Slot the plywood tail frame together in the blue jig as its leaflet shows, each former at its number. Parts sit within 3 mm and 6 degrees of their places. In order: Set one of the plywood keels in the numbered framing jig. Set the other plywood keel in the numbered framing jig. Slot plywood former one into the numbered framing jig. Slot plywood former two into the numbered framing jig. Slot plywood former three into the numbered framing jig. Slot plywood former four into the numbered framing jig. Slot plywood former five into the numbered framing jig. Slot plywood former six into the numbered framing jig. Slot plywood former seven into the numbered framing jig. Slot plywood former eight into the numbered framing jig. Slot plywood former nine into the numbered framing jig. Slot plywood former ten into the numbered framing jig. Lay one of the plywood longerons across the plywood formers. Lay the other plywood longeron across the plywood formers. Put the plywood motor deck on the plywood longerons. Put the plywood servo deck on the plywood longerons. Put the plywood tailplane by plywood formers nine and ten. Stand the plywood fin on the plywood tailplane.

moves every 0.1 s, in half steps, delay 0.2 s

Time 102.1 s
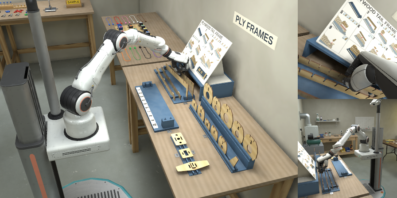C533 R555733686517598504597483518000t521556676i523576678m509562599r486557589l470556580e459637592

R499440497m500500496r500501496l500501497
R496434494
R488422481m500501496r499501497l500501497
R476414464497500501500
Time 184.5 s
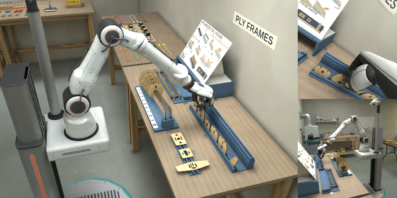C533 R575733584510599502598490519000t521554676i523579678m508562605r486557594l470555585e460609545

Rt500501499i500498499
Rt501507497i501494497m500500498r500500498l500501498
Rt502514496i502490496m501500495r500500496l501500496
R499494497t501515495i502487495r500500496l501501496
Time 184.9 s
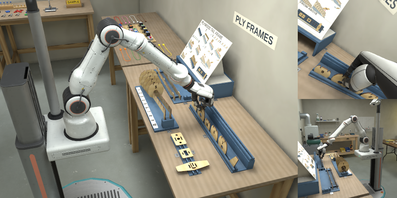C533 R575733584510599502598490519000t521554676i523576678m508562605r486557594l470555584e460609545

R499486497t501514496m500500495r500500496l501501496
R499476497m500500496r500500496l501501496
R498470499m500500496r500501496
R494466500500498500500m500500496r500501496l500501497
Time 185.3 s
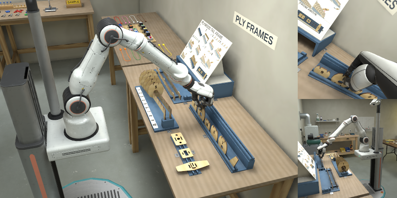C533 R575731584510599502598490519000t521557676i523576678m509562599r486557589l470557579e459609545

R486464504500492500500m500500496r500501496l500501497
R480464508500488500500m500500496r500501496l500501497
R478468509500484500500m500500496r499501496l500501497
R475478511500482500500
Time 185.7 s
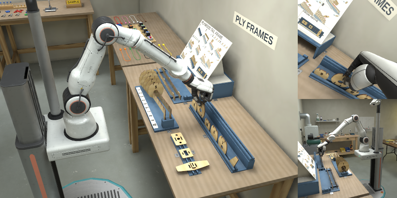C533 R573724584511599502597489523000t521557676i523576678m509562594r486558583l470558575e455606543

R473484510500482500500m500501497r499502498l500501499
R475484511502484501500
R473482512501482503500
R468480514501478503500
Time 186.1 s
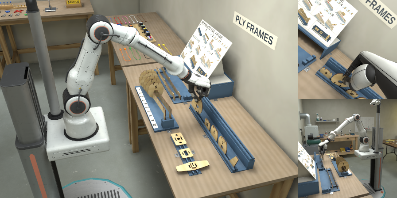C533 R568719587511599503593489535000t521557676i523576678m509563590r485560580l469559573e450604541

R465478515500476500500
R461478516500472500500
R455476520502466501500
R450476523502464501500
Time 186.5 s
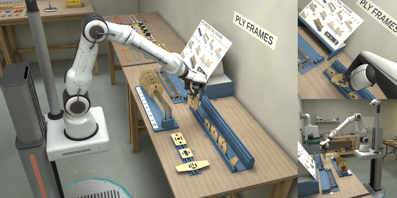C533 R560715591510599504585489552000t521557676i523576678m509564590r485560580l469559573e444601539

R450476523501464503500
R450480523501464503500
R450482521501462503500
R448482522501462503500
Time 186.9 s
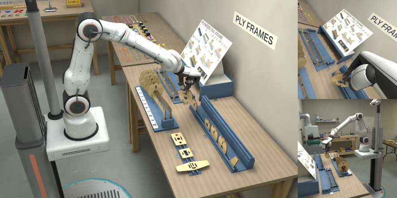C533 R551710596509599507570489570000t521557676i523576678m509564590r485560580l469559573e440600538

R448482522501464503500
R448484522501464503500
R449484520501462503500
R449486520501462504500
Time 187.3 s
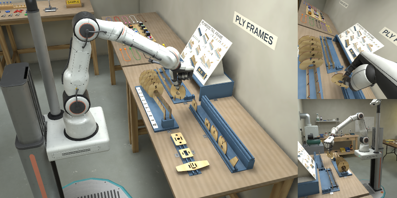C533 R539706602507599509545489589000t521557676i523576678m509564590r485560580l469559573e437599537

R450488521499464504500
R450488523499464502500
R448488522501464503500
R448492522501462504500
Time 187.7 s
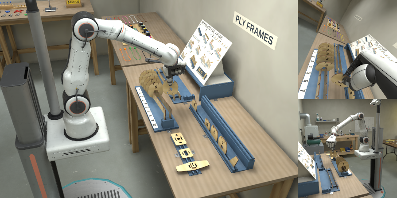C533 R530704607505599510523489597000t521557676i523576678m509564590r485560580l469559573e436599537

R448496522499462504500
R453504520499466502500
R458514517499470502500
R469522510499478504500
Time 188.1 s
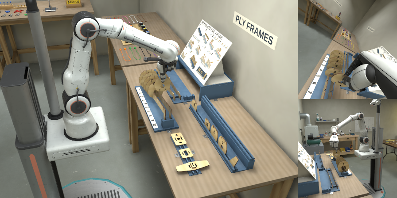C533 R518702613502599511492489599000t521557676i523576678m509564590r485560580l469559573e437599539

R484524505499488504500
R494520498
R499514497
R499508497
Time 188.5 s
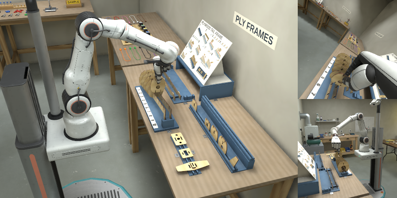C533 R513707615499599510482490598000t521557676i523576678m509564590r485560580l469559573e440600540

hold
hold
hold
R499506496
R500514494502500501500
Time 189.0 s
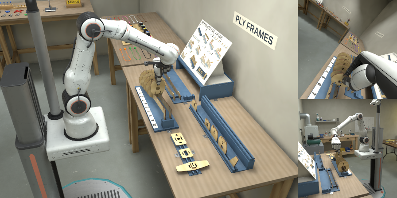C533 R513708615499599510482490598000t521557676i523576678m509564590r485560580l469559573e441601541

R499518496
R499518497
R498524499
R498528499
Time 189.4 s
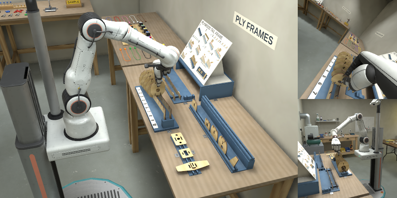C533 R514712614498599511482489598000t521557676i523576678m509564590r485560580l469559573e442601541

R499528497
R499526497
R498518499
R498510499
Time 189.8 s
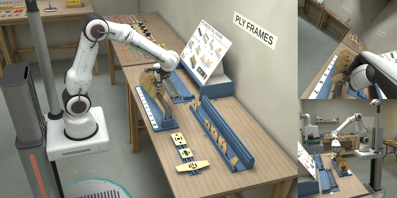C533 R514719614498599511482489598000t521557676i523576678m509564590r485560580l469559573e446603543

R499504497
hold
hold
R499498497t502513495r500501499
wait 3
